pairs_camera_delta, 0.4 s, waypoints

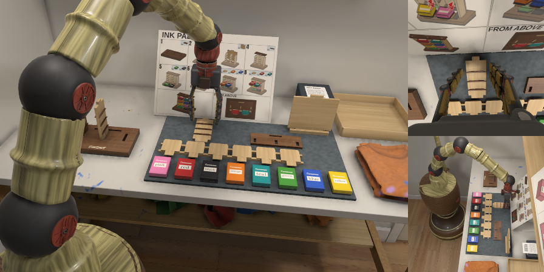R 2 -68 1160, -3 81 58, 99 8 -7, 71. Base. Camera 662, 3 -81 -58

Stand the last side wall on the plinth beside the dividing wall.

position x=-1 y=+13 z=+10 grip=-24 | base forward=+0 left=+0 turn_left=+0.0
